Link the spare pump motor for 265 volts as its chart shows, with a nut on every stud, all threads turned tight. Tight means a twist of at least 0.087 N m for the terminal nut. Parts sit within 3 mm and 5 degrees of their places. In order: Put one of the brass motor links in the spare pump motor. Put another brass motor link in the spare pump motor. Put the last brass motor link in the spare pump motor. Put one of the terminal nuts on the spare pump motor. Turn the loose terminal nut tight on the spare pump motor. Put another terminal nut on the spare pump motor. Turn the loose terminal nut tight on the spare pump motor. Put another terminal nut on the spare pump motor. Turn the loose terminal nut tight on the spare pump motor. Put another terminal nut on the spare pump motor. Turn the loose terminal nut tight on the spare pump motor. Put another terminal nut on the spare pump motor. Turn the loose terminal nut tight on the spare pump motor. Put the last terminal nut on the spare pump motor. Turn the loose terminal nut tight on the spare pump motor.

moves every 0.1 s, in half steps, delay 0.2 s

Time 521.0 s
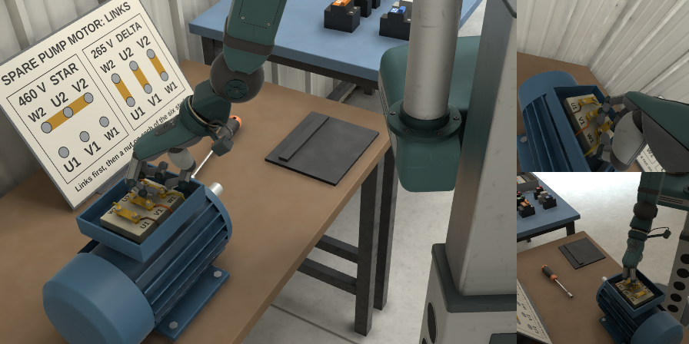C539 R446663444490599494401490509000t509535605i527557608m507544572e517534448

hold
Rt505504498i497497498
Rt506503498
Rt506504498i496497498
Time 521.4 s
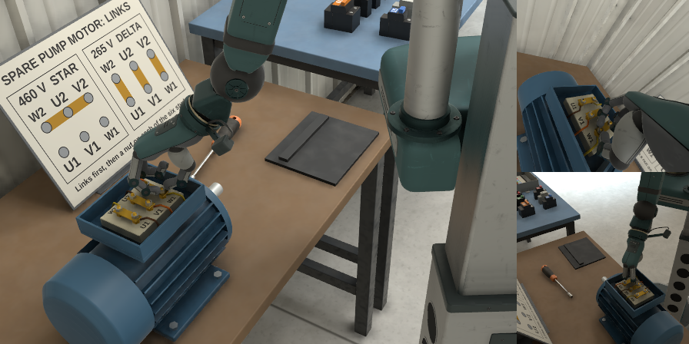C539 R446663444490599494401490509000t510537606i525553608m507544572e517533448

Rt507504497
Rt506504497i496497498
Rt506505497
hold
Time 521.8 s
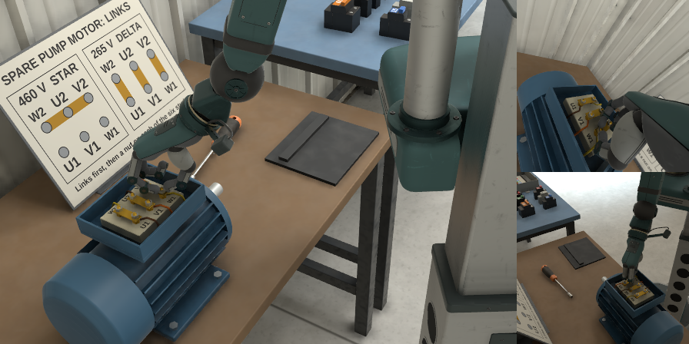C539 R445663444490599494401490509000t514536607i522555608m507544572e517533448

Rt503500500i500501500
Rt503499499i500504499
Rt502498499i499505500
Rt499498500i501504500
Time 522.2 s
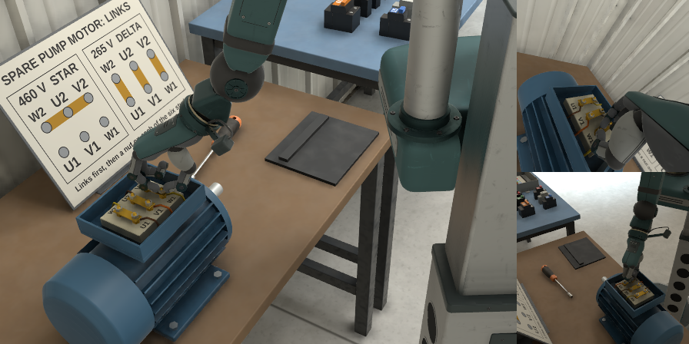C539 R446662444490599494401490509000t518535606i519556608m507544572e517533448

Rt494499500i505501500
Rt490501500i509498500
Rt489502500i508497500
Rt493502500i504496500
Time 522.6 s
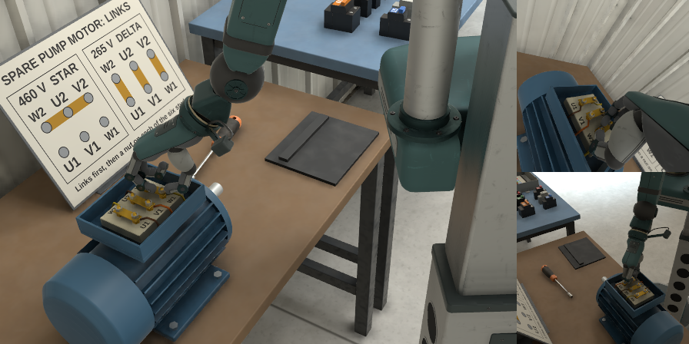C539 R446663444490599494401490509004t518533605i520560608m507544572e517534448

Rt499504500i500494499
Rt504506499i497493498
Rt505507499i496493498
Rt505504499i497496499
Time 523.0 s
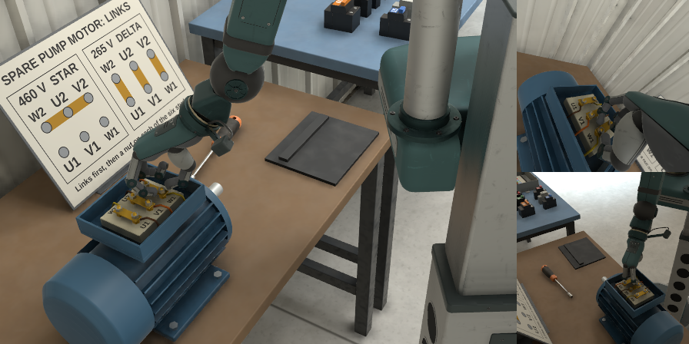C539 R446663444490599494401490509000t509536605i527556608m507544572e517534448

Ri497497498
Rt506503498i497497498
Rt506503497i496497497
Rt507504497
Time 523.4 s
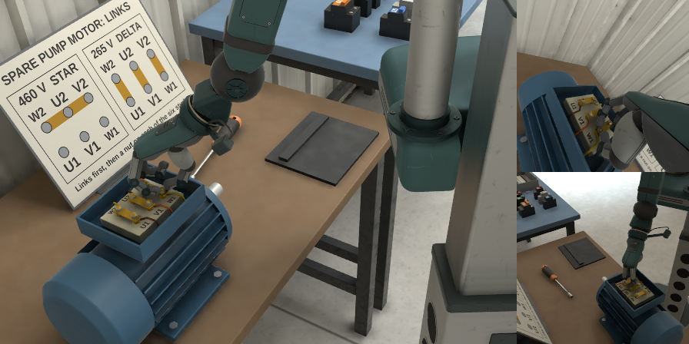C539 R446663444490599494401490509000t510537606i525553608m507544572e517533448

Rt506504497i496497497
Rt506505498i497497498
Rt505505498
hold
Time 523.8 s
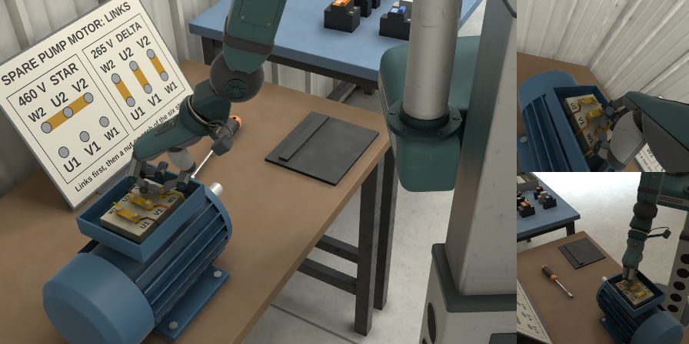C539 R445663444490599494401490509000t515535606i521555608m507544572e517533448

Rt503499499i500502500
Rt502498499i499505500
R500502500t501498499
Rt496498500i503503500
